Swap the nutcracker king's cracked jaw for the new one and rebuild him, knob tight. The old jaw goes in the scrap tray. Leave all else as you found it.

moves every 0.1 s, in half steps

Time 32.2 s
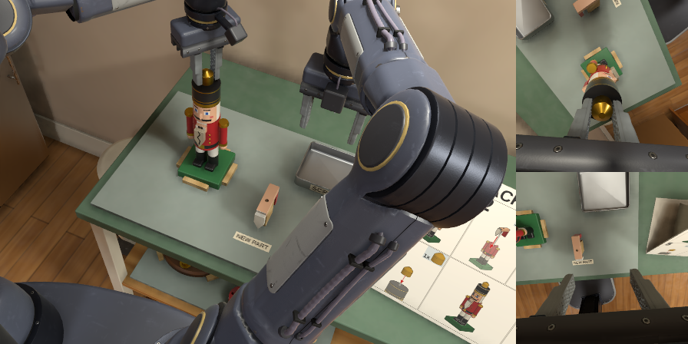C552 R538650390500600500593500462072e537574313 L485656426500600500421500438025e421597380

L498500499500382500500
L498500499500384500500
L498500499500386500500
R498498499 L498500499500384500500
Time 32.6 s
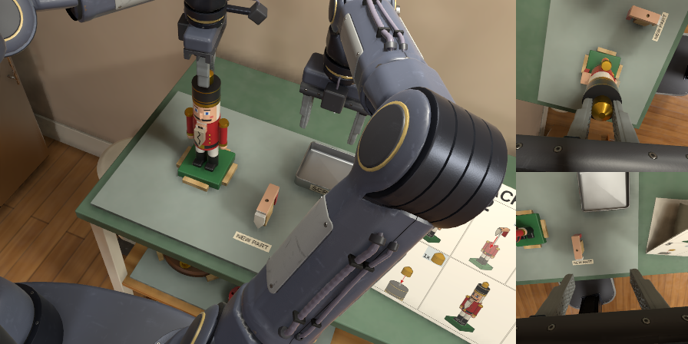C552 R538650390500600500593500462072e537574313 L485656426500600500490500400025e424594377

L498500499500382500500
L498500499500382500500
L498500499502384501500
L498500499502384501500
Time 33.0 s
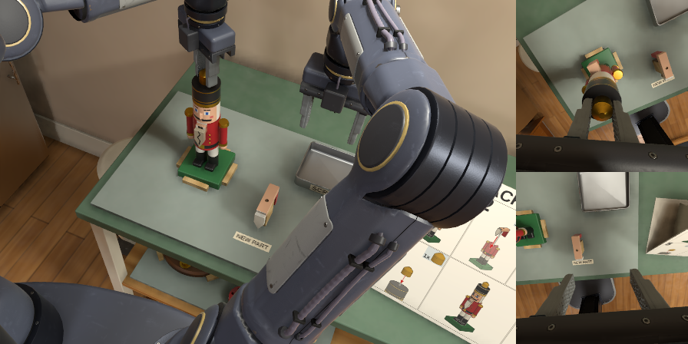C552 R538649390500600500593500462072e537574313 L485656426500600500567500425025e426592374

L498500499500384500500
L498500499500382500500e510496490
L498500499502386501500
L497500498502384501500
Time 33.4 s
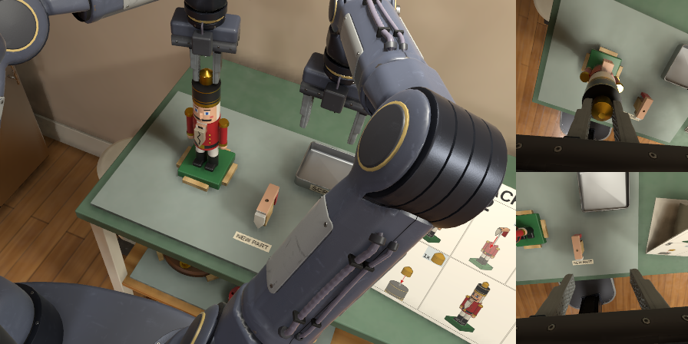C552 R538649390500600500593500462072e537574313 L485656426500600500600500498025e429591372

L497500498502386501500
L497500498500382500500
L498500499500384500500
L498500499500386500500
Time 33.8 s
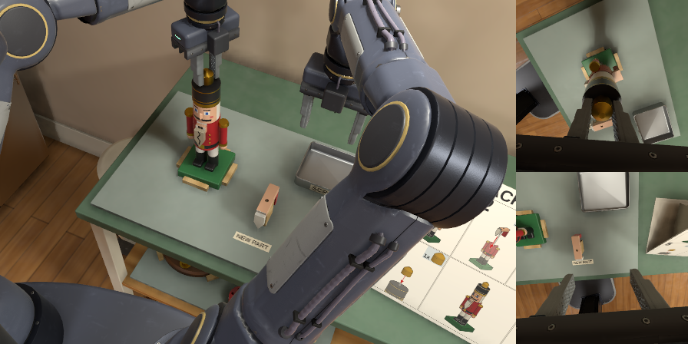C552 R538649390500600500593500462072e537574313 L485656426500600500569500573025e432589369

L498500499500386500500
L497500498500386500500
L497500498500384500500
L497500498500382500500
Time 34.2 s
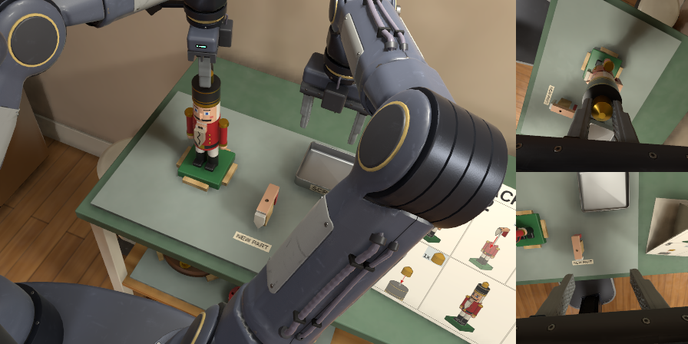C552 R538650390500600500593500462072e537574313 L485656426500600500495500600025e435588365

L497500498500382500500
L497500498499388502500e516504492
L497500498499414502500
L497500498500442500500
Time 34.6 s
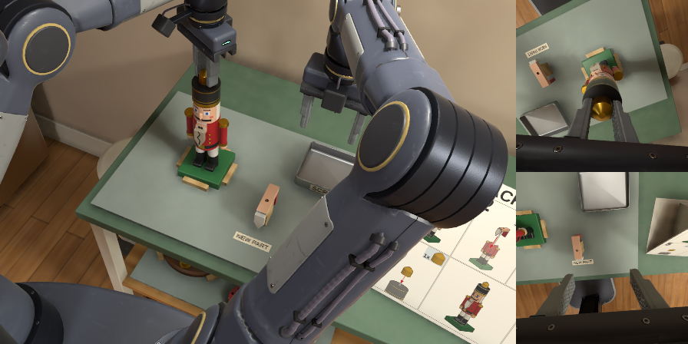C552 R538650390500600500593500462072e537574313 L485656426500600500433500574025e439588363

L497502498500458500500e541506476
L497502498499460502500e574518456
L497504498499462502500e595534450
L497500498502466501500e588544455
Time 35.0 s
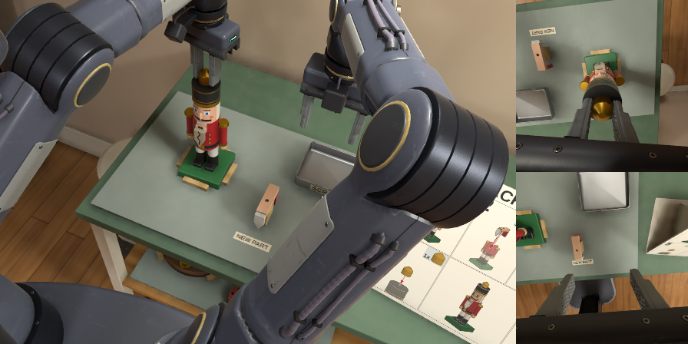C552 R538649390500600500593500462072e537574313 L485656426500600499415500553025e450591356

L498494499502478501500e560538471
L498490499
L497490498
hold
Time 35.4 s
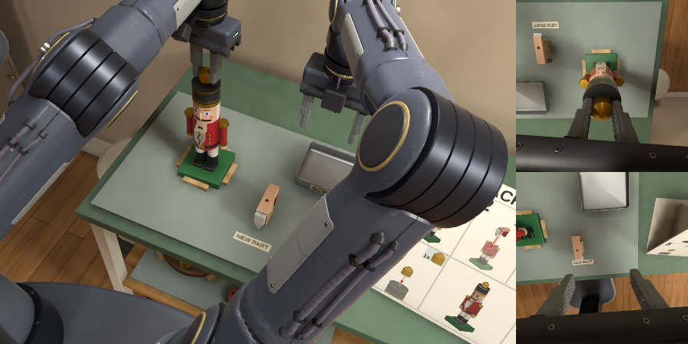C552 R538649390500600500593500462072e537574313 L485655426500600500412500547025e458595352

hold
L498498499
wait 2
L497486498
L497470498e502502501
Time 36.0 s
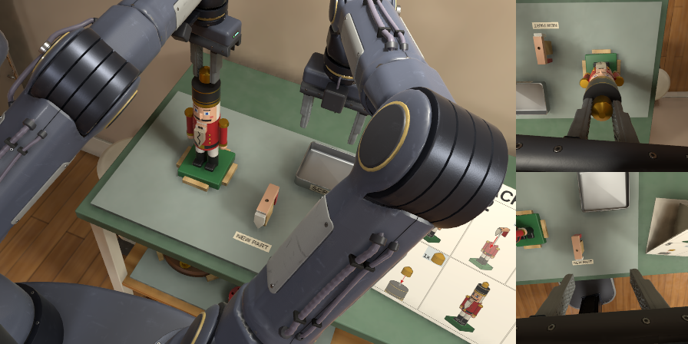C552 R538650390500600500593500462072e537574313 L485654426499600500412500547025e457595352

L492456497501508498500e496496502
L488454496501520498500e489490501
L475468493500546500500e480480497
L463486489500572500500e477472490
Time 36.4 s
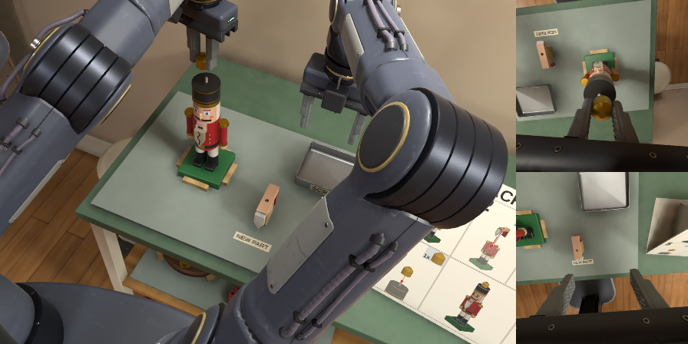C552 R538650390500600500593500462072e537574313 L483646425500600500420500560025e455593352

L454500484500596500500e471464482
L448502482500608500500e463460482
L445504483500614500500e457460487
R496498499 L443506481500614500500
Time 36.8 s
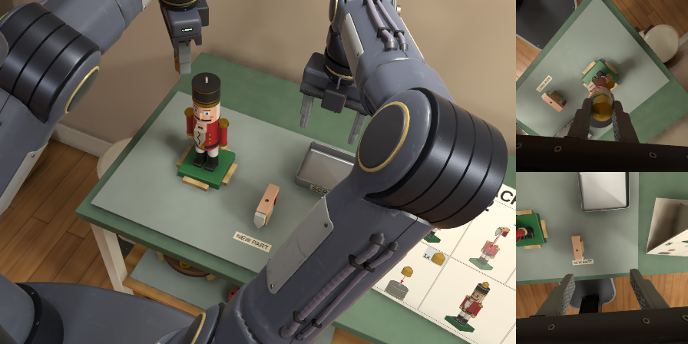C552 R538649390500600500593500462072e537574313 L473647422500600500479500598025e448585348

R489498504 L443510481500616500500
R477498513 L445518483500614500500
R459498527 L444540484499616502500
R439498539 L447562484499612502500
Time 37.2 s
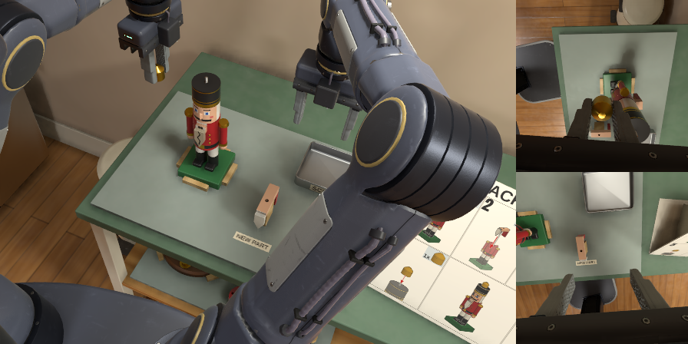C552 R534649393500600500593500462072e537575316 L462652419500600500556500583025e437577346

R424496550500498500500 L447584484500610500500
R416496556 L448596482500608500500
R415496558500498500500 L448602482500606500500e467502530
R415498558500498500500 L452604483500604500500e472508536
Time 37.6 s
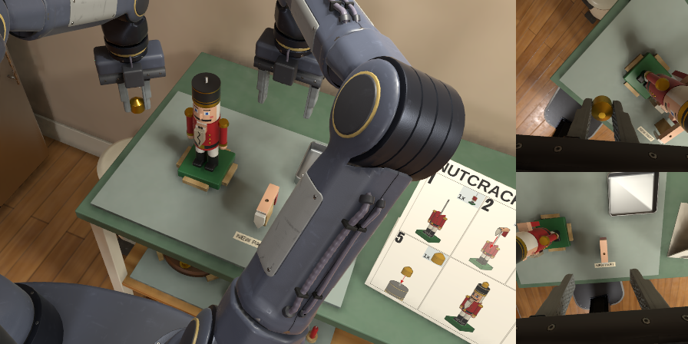C552 R518649404500600499593500463072e533578328 L452671416500600500598500520025e428576351

R413498557 L455604486500594500500e476516544
R413498557503498500500 L463604486500578500500e484524551
R413500557 L475608490500552500500e500534556
R413506554500498500500 L486612495500526500500e517546559
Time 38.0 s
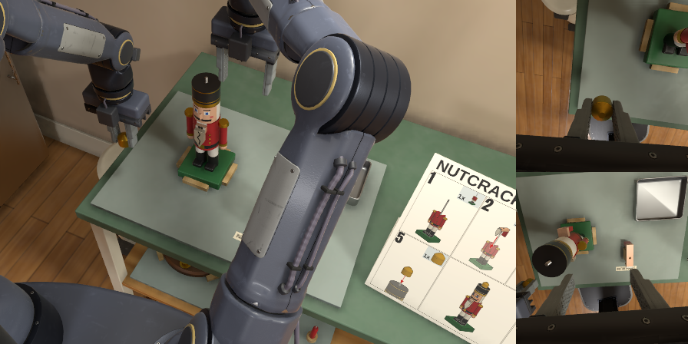C552 R501649416500600500593500464072e525583342 L445693414500600500594500466025e425580361

R420512547 L497606498500508500500e526552558
R429512539 L500598497e525552552
R449508526 L500570497501500498500e519542538
R468506515 L500542497
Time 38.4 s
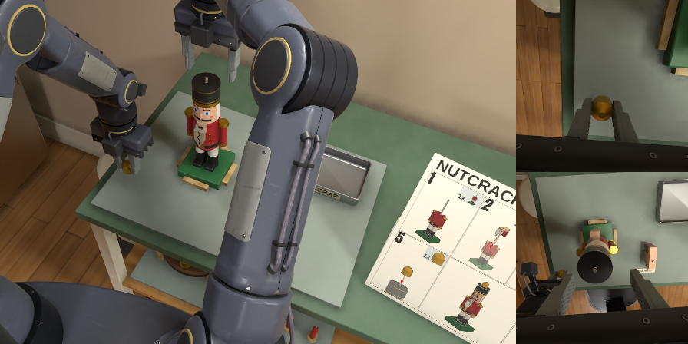C552 R486651425500600499594500465072e516589353 L444713414500600500593500462025e429590371

L500518497
R494500501 L501506498
hold
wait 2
L498498499
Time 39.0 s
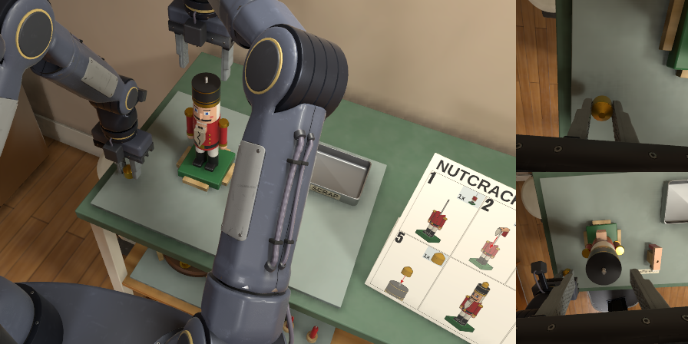C552 R484652426500600500594500465072e515590354 L444715414500600500593500463025e430592372

R502498497
hold
hold
hold
R501510498 L501504498
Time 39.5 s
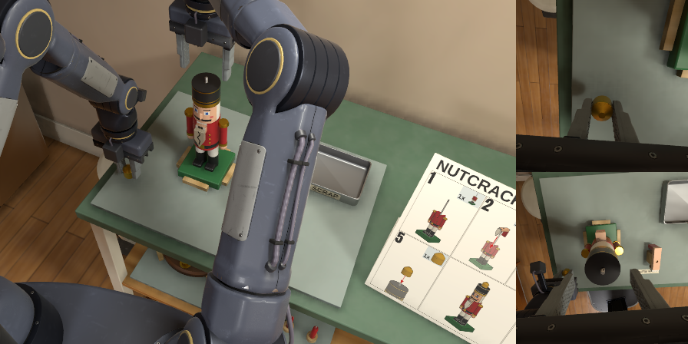C552 R485652426500600500594500465072e515589354 L444715414500600500593500463025e430592372

R501524496502498501500 L501512498
R501542496 L501522498
R501552496 L498528499
R501548498 L498524499
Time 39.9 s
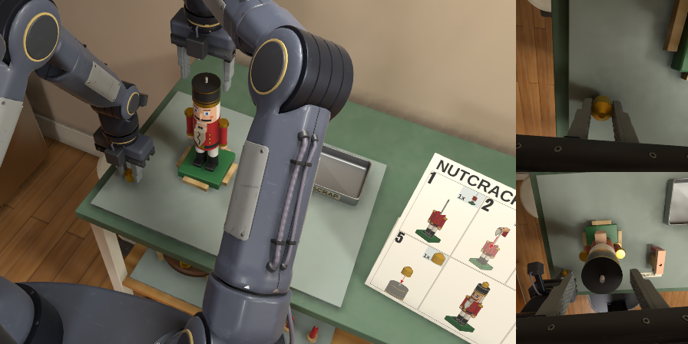C552 R485659426500600500594500466072e516590354 L444719414500600500593500462025e431594374

R501536498 L498518499
R500516497 L501506498
hold
R498500499
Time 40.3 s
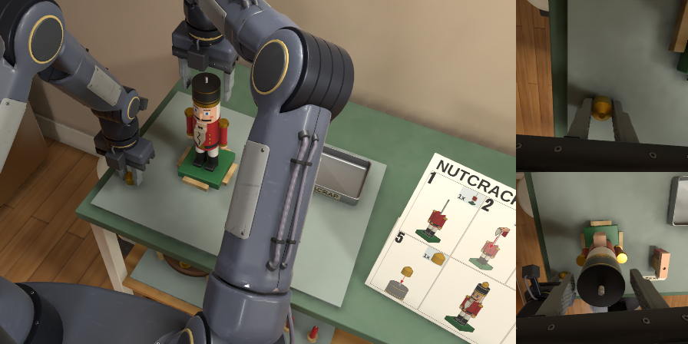C552 R485664426500600500594500466072e517591355 L444722414500600500593500463025e431596375

R498500499500500500460 L500502497500500500517
R498498499500500500460
R500498497500500500460
hold
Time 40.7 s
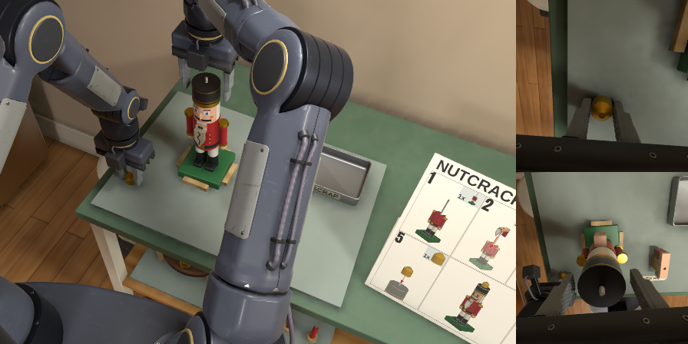C552 R485664426500600500594500466072e517591355 L444722414500600500593500463035e432596375

hold
R500498497500500500460
R500496497500500500490
R498486499501500498490
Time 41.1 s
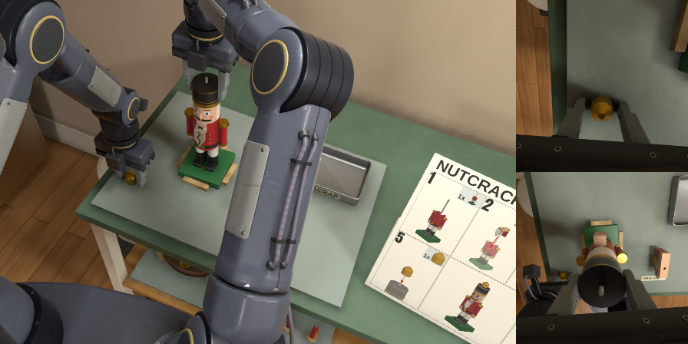C552 R485664426500600500594500466054e517591355 L444722414500600500593500463042e432596375

R498470499501500498490 L501496498
R500448497 L501486498
R502428497 L500470500
R502418497 L498444499
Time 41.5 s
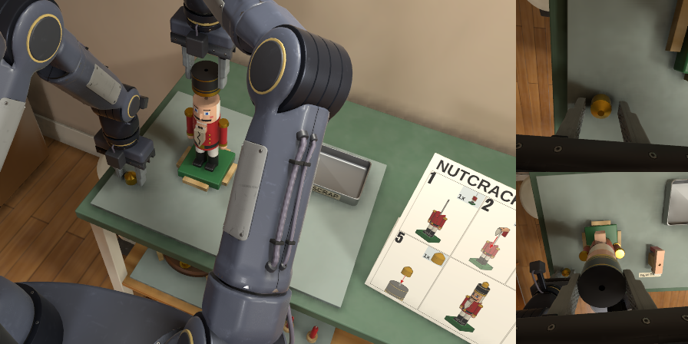C552 R485655426500600500594500466054e515589353 L444719414500600500593500463042e431594374

R502422494 L500420500500500500526
R515446484 L504400501
R530472470 L507392501
R551496454e548476461 L510388500
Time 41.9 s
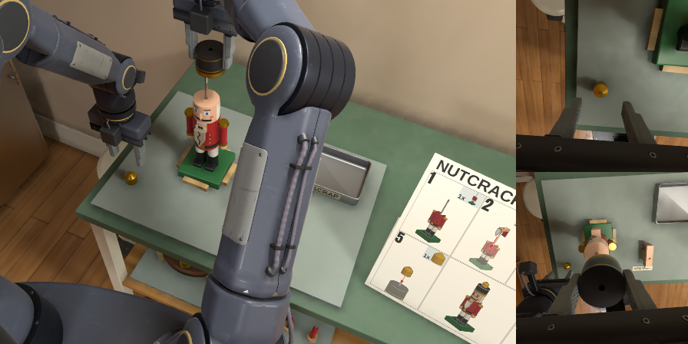C552 R488644423500600500594500466054e516586349 L445700414500600500593500463059e426584364

R567510440500502500500 L512388501
R577522433 L512388501
R577530430499502502500 L512386501
R571544434 L510388503
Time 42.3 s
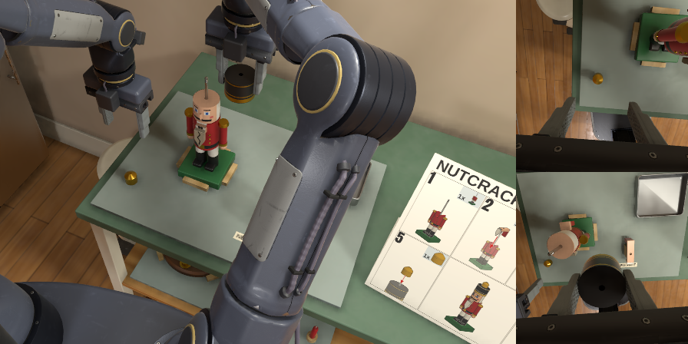C552 R503648411500600500594500465054e528580336 L447678415500600500593500462068e421575355

R568558439500502500500 L513388503
R563572445 L524392506
R554578450 L537400508e512496484
R551582454 L561422517500498500500
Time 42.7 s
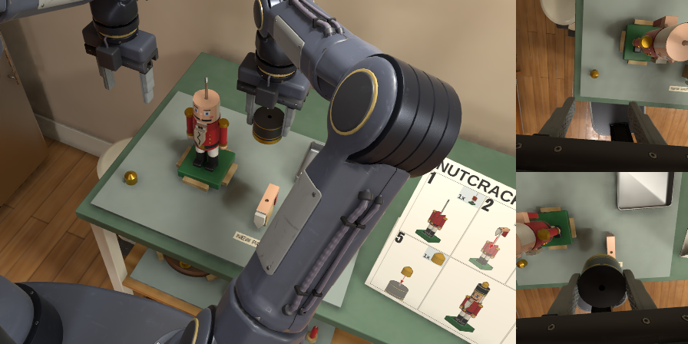C552 R515662399500600500593501464054e534577327 L452656416500600500593500463068e419572349

R551584454498502499500 L581448522
R551584454 L598478528500498500500
R547584456 L602500528500496500500
R548584454 L599514526
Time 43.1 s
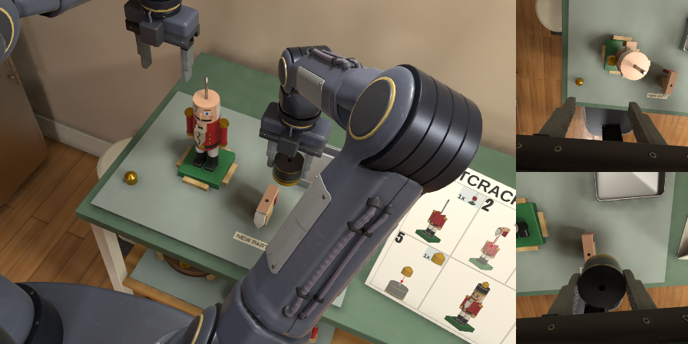C552 R526680390500600500593500463054e538579325 L471649422500600500593500464068e431579355

R547582456 L587518522500498500500
R545584459500502500500 L561516517
R539590462 L538514509
R526588472e527536534 L515508504
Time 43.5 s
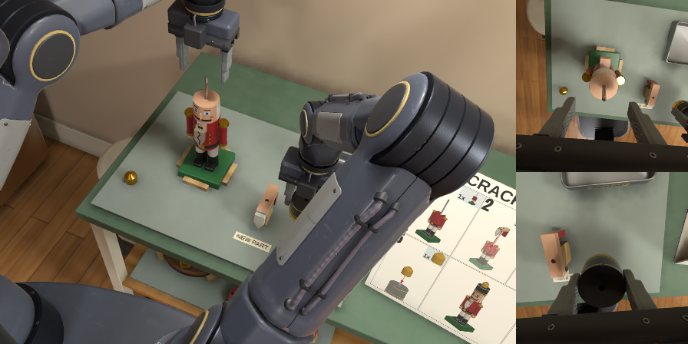C552 R536698382500600499593500462054e543583328 L485652425499600500594500465068e441588360

R515580484
R506560492
R500538497
R496516499
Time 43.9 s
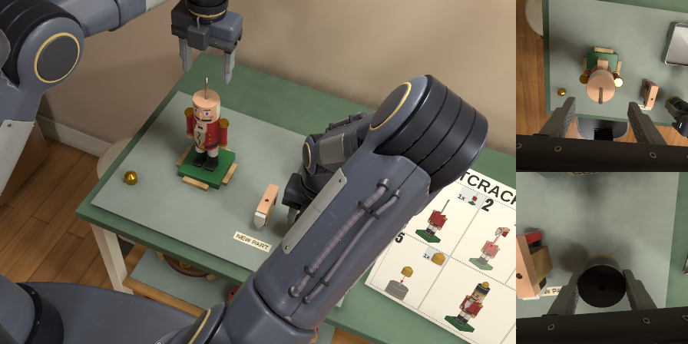C552 R538711380500600499593500462054e546589335 L485653426500600500594500465068e441588361

hold
hold
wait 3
R497496500
hold
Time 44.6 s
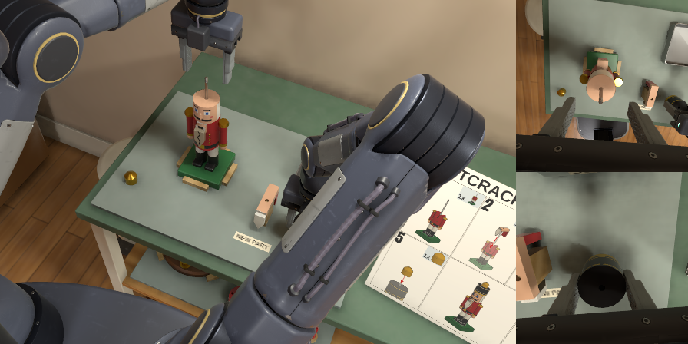C552 R538712380500600500593500462054e546589335 L485653426500600500594500465068e441588361

R497498500
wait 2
R498504499 L497508500
R497512498 L496522502
R497522498 L494546501
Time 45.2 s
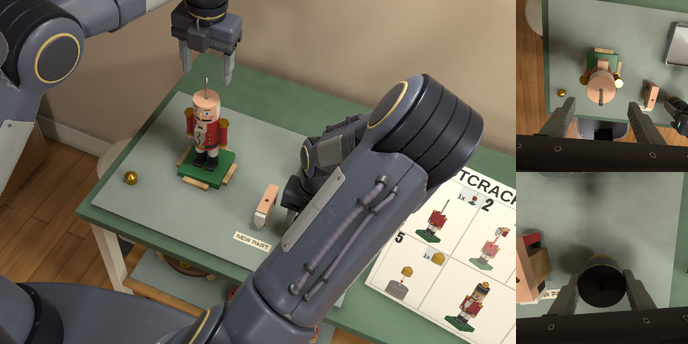C552 R538713380500600499593500462054e546590336 L485655426500600500594500465068e441588361

R498528496 L496564499
R500524497 L497574498
R498516499 L500570497
L498554496
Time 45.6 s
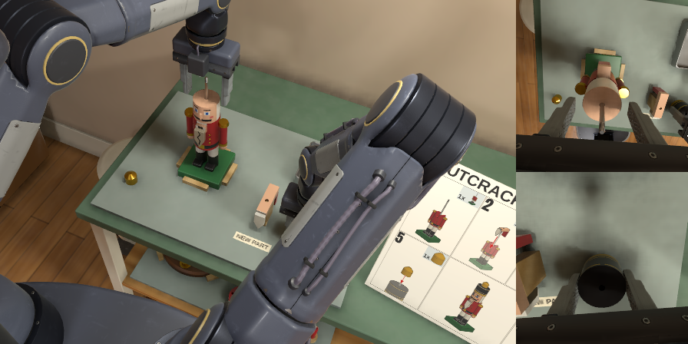C552 R538718380500600500593500462054e547593340 L485669426500600500594500465068e443591363

L498532499
L498516499
hold
L497498498
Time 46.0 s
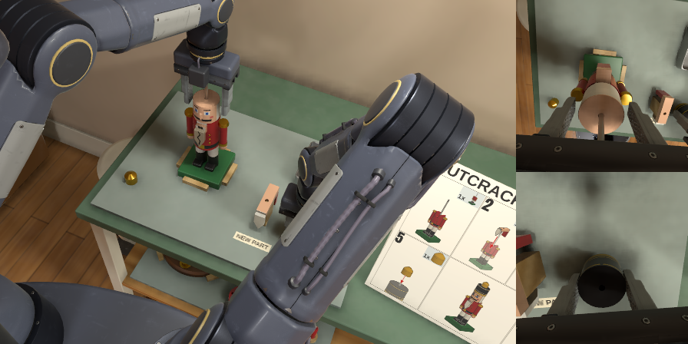C552 R538718380500600500593500462054e547593340 L485674426500600500594500465068e444592363

R498498499500500500518 L497496498500498500460
L497498498500498500460
L498498499500500500460
hold
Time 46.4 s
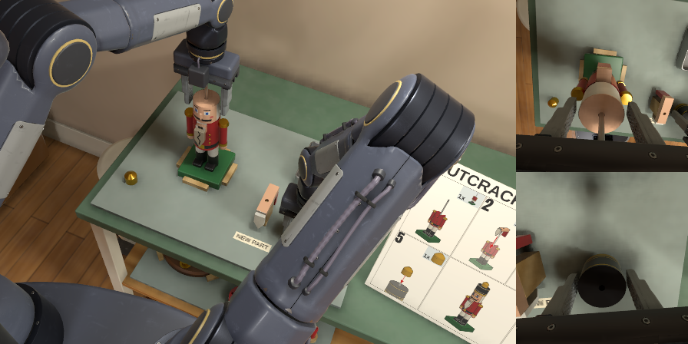C552 R538718380500600499593500462070e547593340 L485674426500600500594500466058e444592363

L498498499501500498460
L497498498501500498490
L497496498500500500490
L498486499500500500490
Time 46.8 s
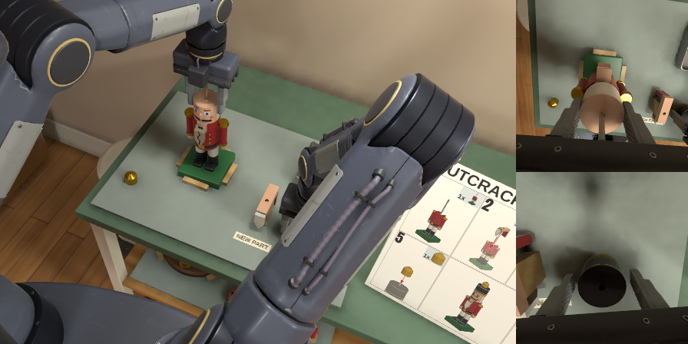C552 R538718380500600499593500462072e547593340 L485674426500600500594500466051e443591363

L498472499
L498446499
L497426498
R498486499 L496416499
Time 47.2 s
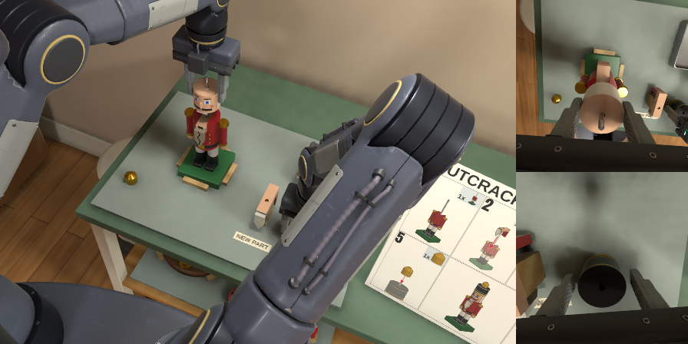C552 R538718380500600499593500462072e547593340 L485664426500600500594500466051e442589362

R498468499 L496416499
R498440499 L498414499e501498496
R496416505500500500468 L497416498e502500497
R491402521 L490428490
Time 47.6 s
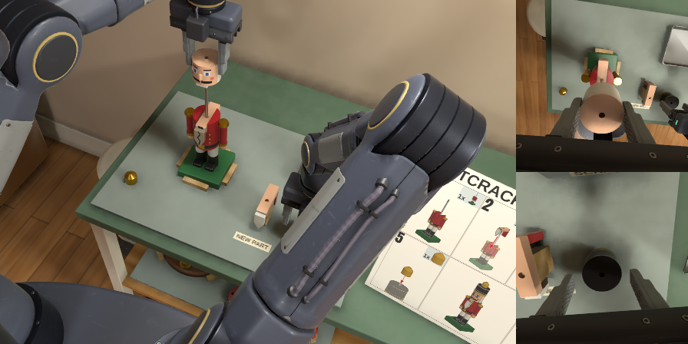C552 R538708381500600500593500462072e546587333 L485647426500600500594500466051e441588360

R487400540 L479448481
R480402555500498500500 L460474464
R477404566 L440494446
R473412570 L424510431
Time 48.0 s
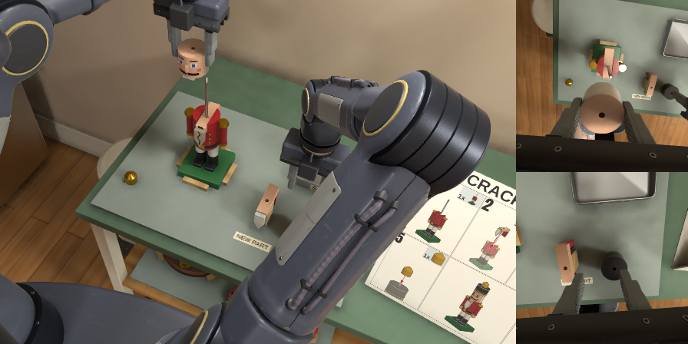C552 R534688391500600500593500463040e542582328 L478641420500600500594500466051e434580354

R468422577500498500500 L421520426
R463436587 L426544432
R459446592501498498500 L439568445
R455458594501498498500e477534568 L457588461
